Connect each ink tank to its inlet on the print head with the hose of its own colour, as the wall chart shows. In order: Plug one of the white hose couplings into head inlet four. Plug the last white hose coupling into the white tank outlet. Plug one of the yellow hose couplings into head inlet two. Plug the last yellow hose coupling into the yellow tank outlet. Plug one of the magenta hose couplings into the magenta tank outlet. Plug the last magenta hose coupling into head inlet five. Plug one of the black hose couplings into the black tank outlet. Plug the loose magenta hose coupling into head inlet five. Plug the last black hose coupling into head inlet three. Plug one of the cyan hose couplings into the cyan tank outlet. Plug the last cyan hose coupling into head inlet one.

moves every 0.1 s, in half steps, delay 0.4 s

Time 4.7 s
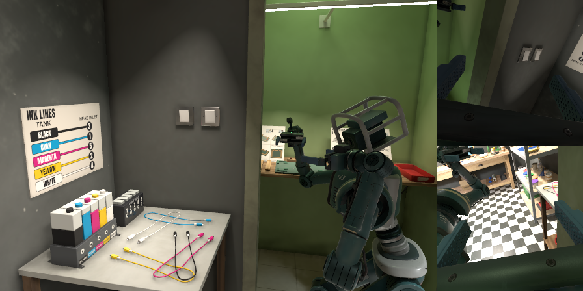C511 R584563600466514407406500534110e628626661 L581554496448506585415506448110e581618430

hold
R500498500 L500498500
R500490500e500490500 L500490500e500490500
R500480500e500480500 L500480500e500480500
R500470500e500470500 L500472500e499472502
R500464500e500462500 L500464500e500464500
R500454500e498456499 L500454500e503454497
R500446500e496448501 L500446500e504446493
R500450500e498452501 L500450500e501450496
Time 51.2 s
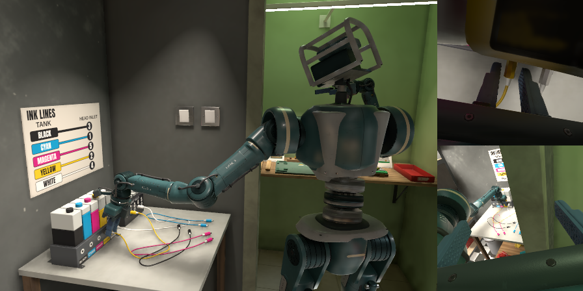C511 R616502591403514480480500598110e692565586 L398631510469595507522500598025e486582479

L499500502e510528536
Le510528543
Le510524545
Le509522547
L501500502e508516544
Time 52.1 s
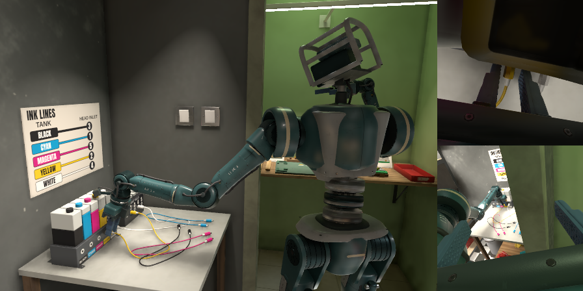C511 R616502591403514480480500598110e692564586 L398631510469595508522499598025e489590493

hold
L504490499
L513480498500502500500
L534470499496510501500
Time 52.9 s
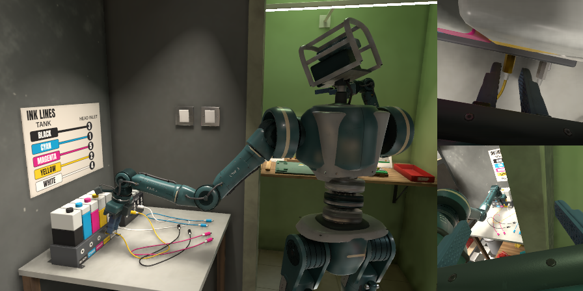C511 R616502591403514480480500598110e692565586 L400628510469595507523500597025e490591493

L605502531481560501500
L605502531481560501500
L604500531481562501500
L596500528481562501500
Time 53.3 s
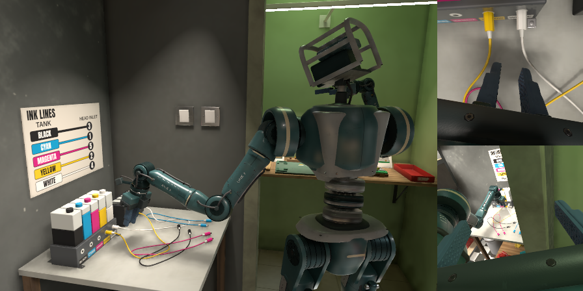C511 R616502591403514480480500598110e692565586 L420623515468595506554513583025e503600485

L584502527482562499500
L570502523485560495500
L559500520487560494500
L556500516487562494500
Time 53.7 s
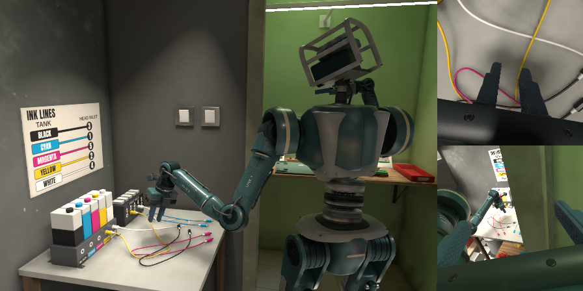C511 R616502591403514480480500598110e692565586 L442623521469595506584524549025e513603475

L556500516488562497500
L553500518488562497500
L553500518490562497500
L554500516490562497500
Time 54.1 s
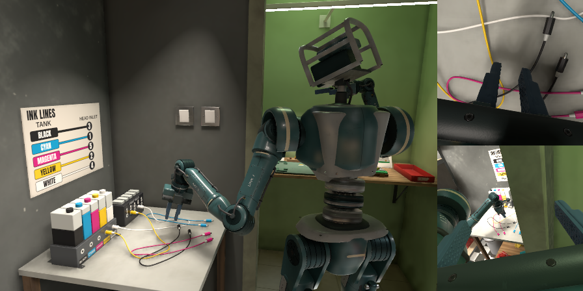C511 R616502591403514480480500598110e692565586 L455624525475596508597525505025e514600467

L554500516493560496500
L553500518493560496500e492482483
L553500518494560498500e492482485
L554500516494560498500e488480484
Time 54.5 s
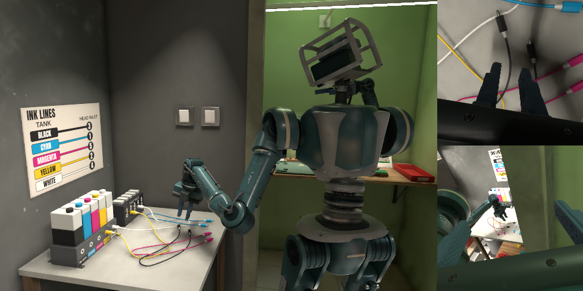C511 R616502591403514480480500598110e692565586 L467624529480598510589522459025e513595460

L552498515496560499500
L546498514498552499500
L538500511498544499500
L526500510498532499500
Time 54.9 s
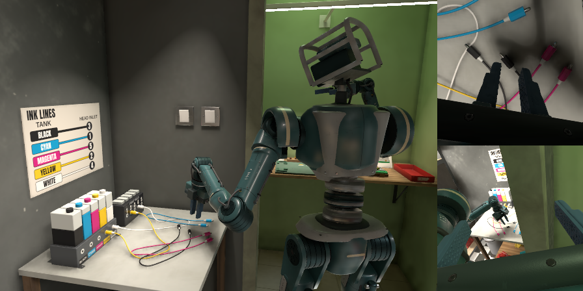C511 R616502591403514480480500598110e692564586 L477624532486598512566518427025e511592458

L517500505500518500500
L506500502500508500500
L502500501
hold
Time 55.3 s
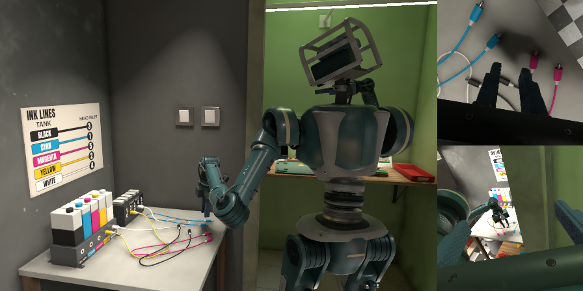C511 R616502591403514480480500598110e692565586 L486624535491599514535516408025e508587455

L500500500
B501500501
B504497511
B512493527
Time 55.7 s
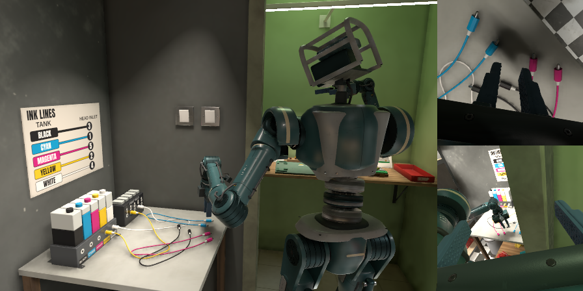C511 R616502591403514480480500598110e692564586 L488624535492599514530516406025e507586455

B520490545
B525488556
B527487561
B525487557
B520490545
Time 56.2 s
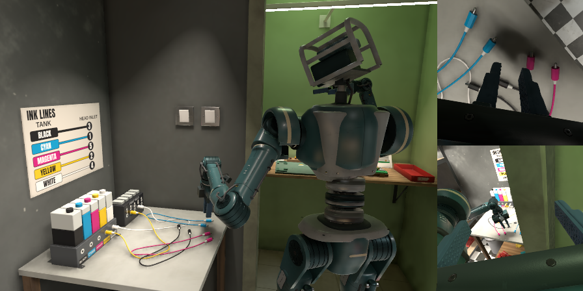C511 R613502594404514475475499597110e687564596 L487624532491599514535516408025e512586453

B512494527
hold
hold
hold
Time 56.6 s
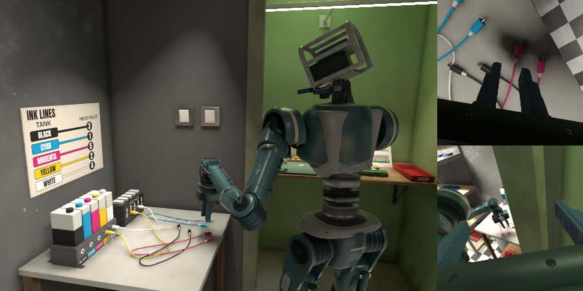C511 R599502607410514459459500591110e673564620 L486624524489599512550516415025e524586450

hold
hold
hold
hold
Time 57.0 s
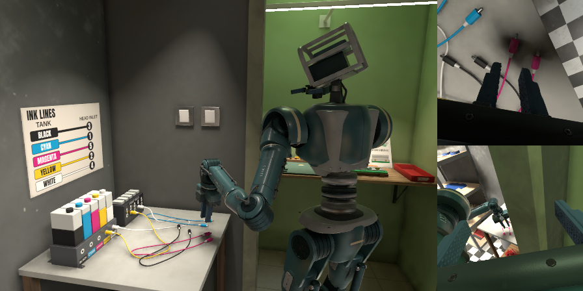C511 R596502609411514456456500590110e671564622 L486624522489599512553516417025e525586449

L499506502501500496500
L499516504501502490500
L498530506501504482500
L498542508502506473500
L497550510503506468500
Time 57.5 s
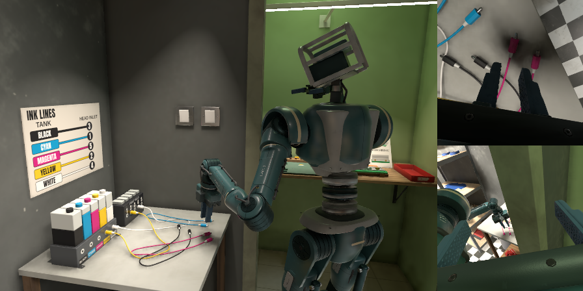C511 R596502609411514456456500590110e671564622 L486624522489599512553516417025e525586450

L499552510504506466500
L506550508503504470500
L508542507502502478500
L507530504501500488500
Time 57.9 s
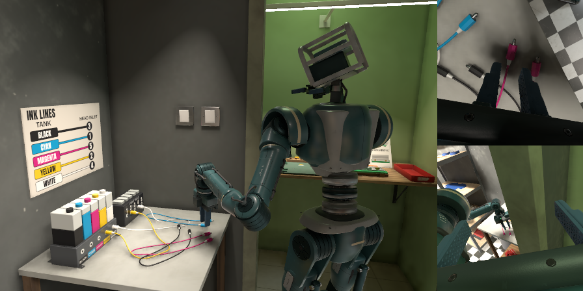C511 R596502609411514457456500590110e671564622 L485631524505599513552509415025e521588453

L506518502
hold
hold
hold
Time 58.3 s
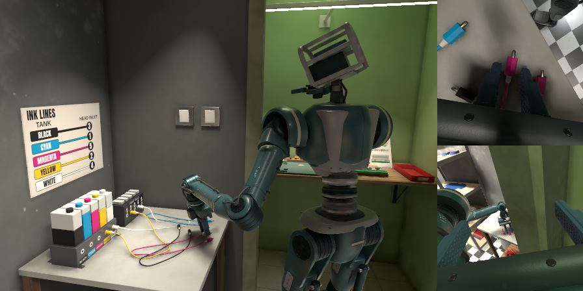C511 R596502609411514457456500590110e671564622 L486641526525596515551500414025e518590457

L502504501500500500476
hold
hold
hold
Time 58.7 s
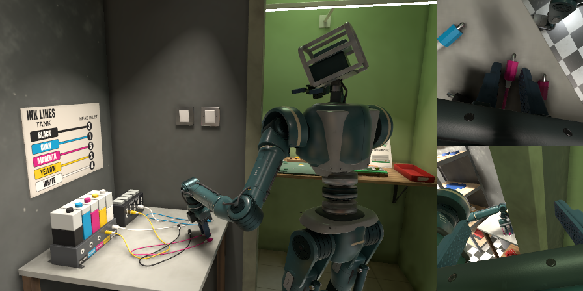C511 R596502609411514456456500590110e671565622 L486641526525596515551500414025e518590457

hold
hold
hold
hold
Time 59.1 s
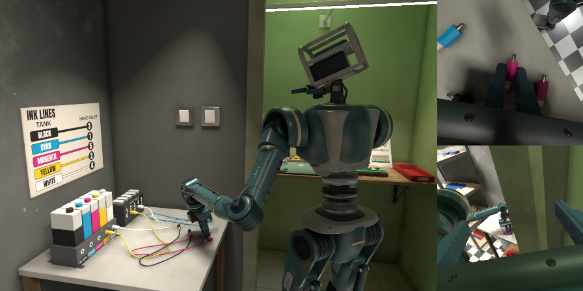C511 R596502609411514456456500590110e671565622 L487641526525596515551500414013e518590457

L500492500498500506500
L500476500498500514500
L500450500498498529500e514490481
L496434499495494538500e517490478
L485428495494482542500
L467434490495468538500
L451460483497454524500
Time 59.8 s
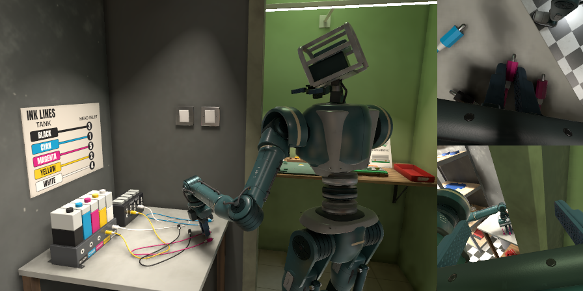C511 R596502609411514456456500590110e671564622 L487638526518597514551503414013e520589455

L439488480502442509500
L433502478506436502500
L434502476508436502500
L436502477507438504500
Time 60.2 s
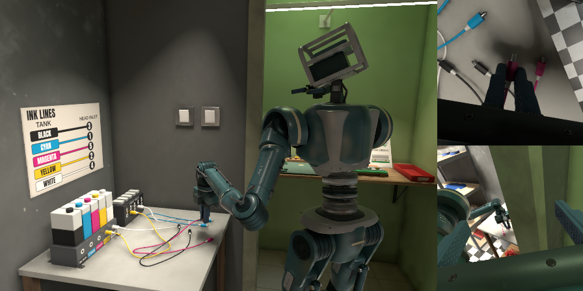C511 R596502609411514456456500590110e671564622 L483625525490599511559515421013e522587452

L433502478507436504500e499526533
L433502478510436503500
L435502479512438503500
L434502476511438505500
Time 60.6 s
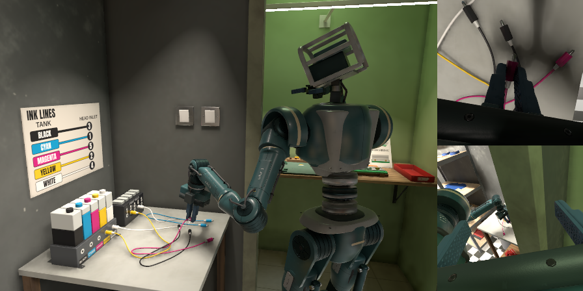C511 R596502609411514456456500590110e671564622 L468624519481598508590520460013e522592458

L433502478511436505500
L433502478513438506500
L433502478513438506500
L434502476515438506500
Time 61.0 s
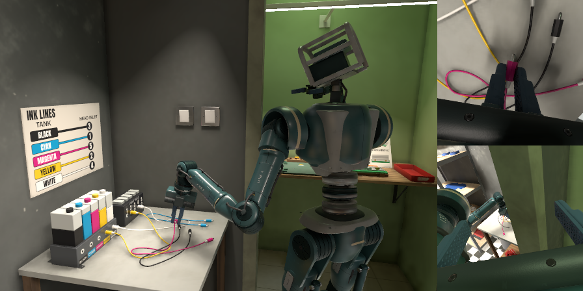C511 R596502609411514456456500590110e671564622 L454624515476597505597523507013e520597465

L430500477515438506500
L418500474518440503500
L405500470521440500500
L394502464524440497500
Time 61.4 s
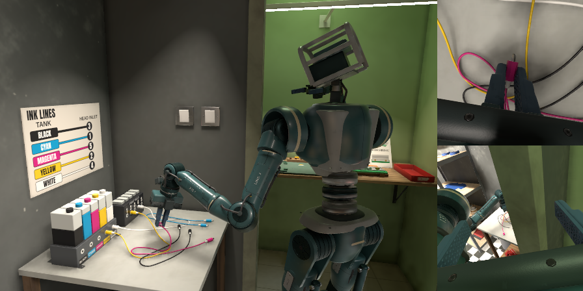C511 R596502609411514457456500590110e671564622 L442624511472596503585524547013e517599471

L392504464525442495500
L405516474518454497500
L425528486511470499500
L452530494504486499500
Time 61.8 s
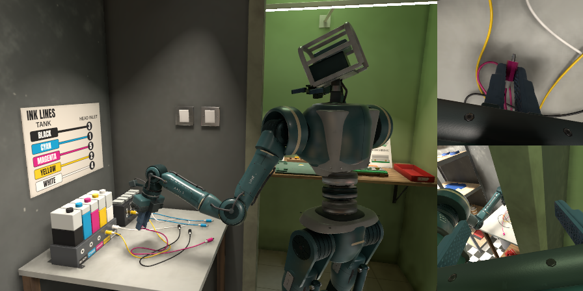C511 R596502609411514457456500590110e671564622 L424624505470595503555515582013e509598481

L475524499502496501500
L491514502
hold
hold
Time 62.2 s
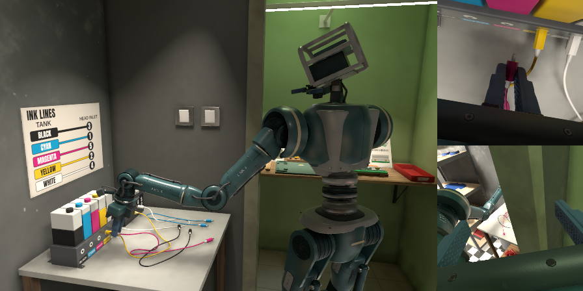C511 R596502609411514457456500590110e671564622 L403629499472596506522500598013e492587490

hold
L493498494499500502500
L486498490
L481498492
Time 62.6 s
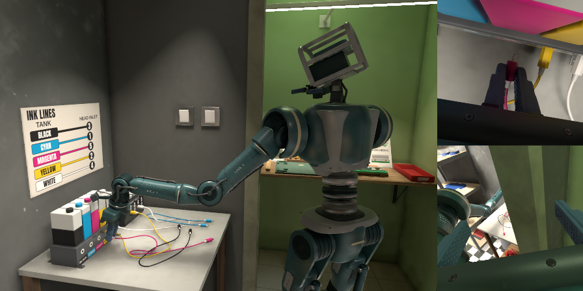C511 R596502609411514456456500590110e671564622 L401631499472596506521500598013e492586491

L484500499
L484500504
L484498504
L484498504501500502500
L482498505
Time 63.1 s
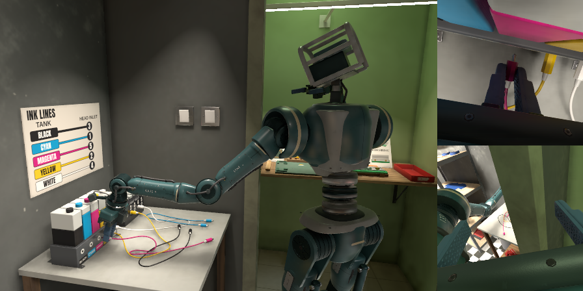C511 R596502609411514456456500590110e671564622 L398631498471595506521500598013e489583491

L479498506
L477498506
L477498506
hold
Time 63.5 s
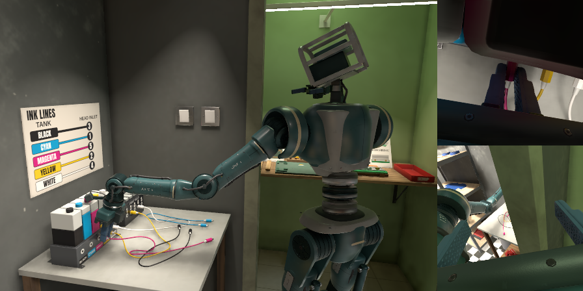C511 R596502609411514456456500590110e671564622 L396631498472596506521500598013e487581492

L488498505
L493498502
L499498502
L504498501
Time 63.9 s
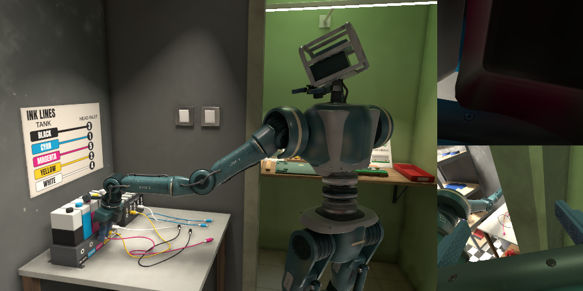C511 R597502609411514456456500590110e671564622 L395631498473596506521500598013e485578494

L504496501
hold
L504496501
hold
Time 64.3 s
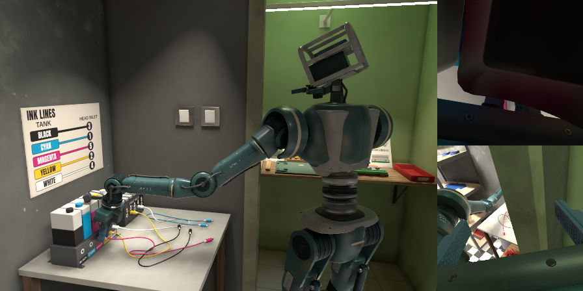C511 R596502609411514457456500590110e671564622 L395631498471595506521500598013e487581493

hold
L502498501
L500498500501500498511
hold
hold
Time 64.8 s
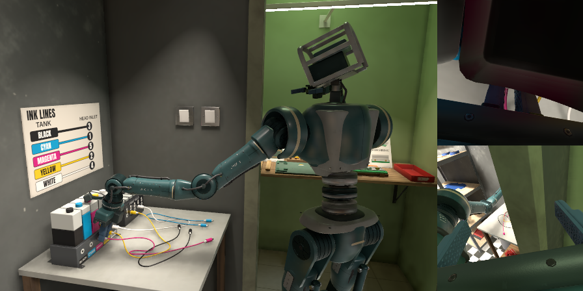C511 R596502609411514456456500590110e671564622 L395631498470595506521500598013e487581492

L502502501
hold
hold
hold
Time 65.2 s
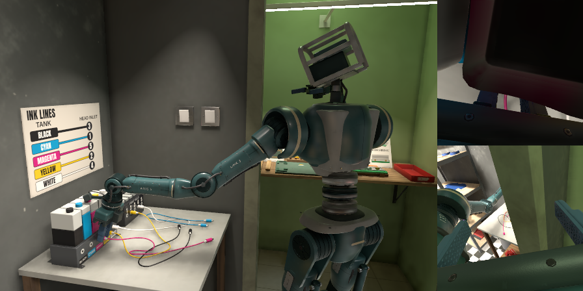C511 R596502609411514456456500590110e671564622 L395631498471595506521500598024e487580493

L504492499499500502500
L515480498498502501500
L535468500493508502500
L556462502489518503500
L586476507484534504500
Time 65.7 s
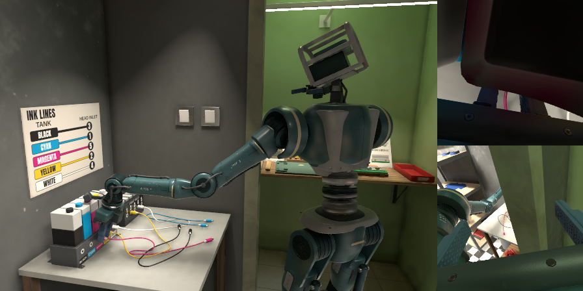C511 R596502609411514456456500590110e671564622 L395631498471595506521500598024e487580493

L607490513483548501500
L616500518479556500500
L620500519479558500500
L620502519480558498500
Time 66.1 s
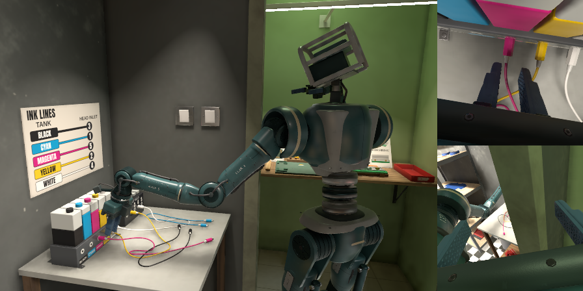C511 R596502609411514456456500590110e671564622 L407624499468595503534509593024e497591486

L616502518478560496500
L604502516481560494500
L589502516483560493500
L577502514486562492500
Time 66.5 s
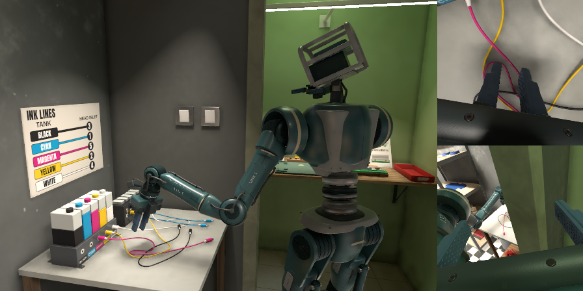C511 R596502609411514456456500590110e671564622 L432624503468595501568522570024e515599474

L569502512486564490500e524486461
L564500510489562488500
L564500510491562489500
L564500510492562491500
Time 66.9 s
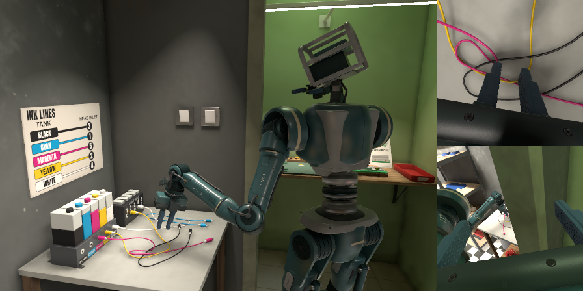C511 R596502609411514456456500590110e671564622 L451624506472596501592527530024e525598464

L564500509492562491500
L562500508494560492500
L562500510494562492500
L564502510495562494500
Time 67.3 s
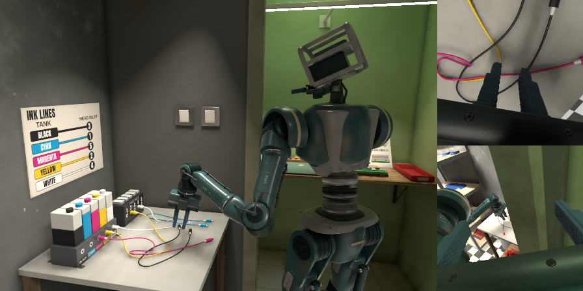C511 R596502609411514456456500590110e671564622 L465624508480598505596521483024e529594456

L562502510497560495500
L556506508500552494500e515480477
L546508507499544496500e513484485
L532506505499532498500
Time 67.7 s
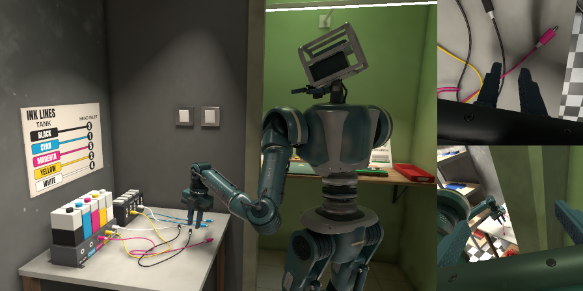C511 R596502609411514456456500590110e671564622 L479624510487599507580515441024e532587448

L518502503501518498500
L508502500501508498500
L502500501
hold
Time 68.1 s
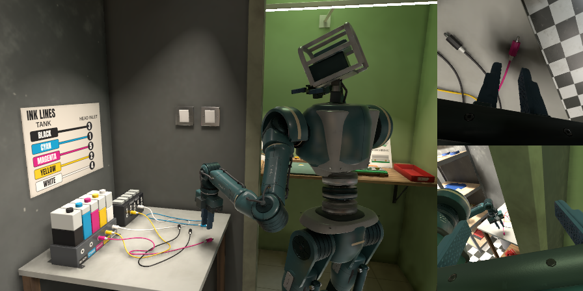C511 R596502609411514456456500590110e671564622 L489626511493599509556512418024e534583444

hold
L498506499501500496500
L496512501503500490500
L491524502506500481500
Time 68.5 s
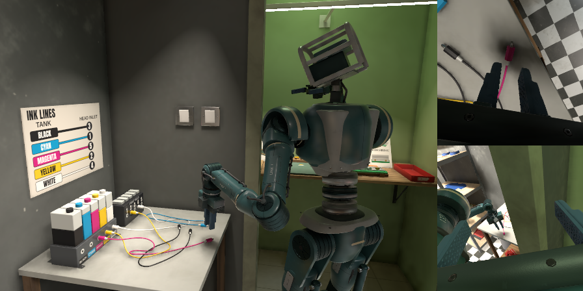C511 R596502609411514456456500590110e671564622 L490626512494599510553511416024e534583443

L487534500508500473500
L487542500509500469500
L493544502509500469500
L501542504508502473500
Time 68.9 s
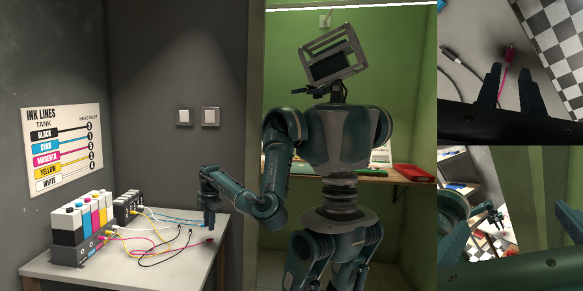C511 R596502609411514456456500590110e671564622 L489628512501599512554509416024e533584445

L508538507506502479500
L508528507503500488500
L505518504
hold
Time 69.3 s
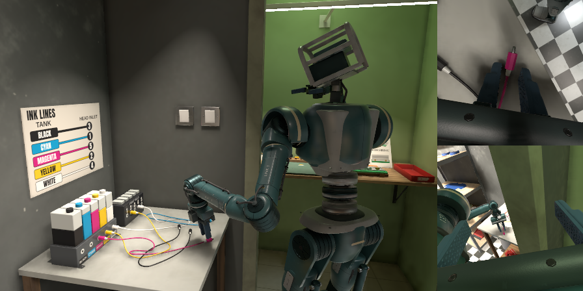C511 R596502609411514457456500590110e671564622 L487636512521596517555503417024e529585447

L502502501
L502502501500500500476
hold
L499502502500500500500
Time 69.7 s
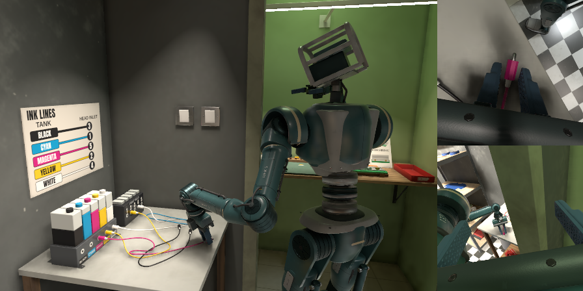C511 R596502609411514456456500590110e671564622 L488641513528594519555501416024e527587450

hold
hold
hold
L500492500498500506500
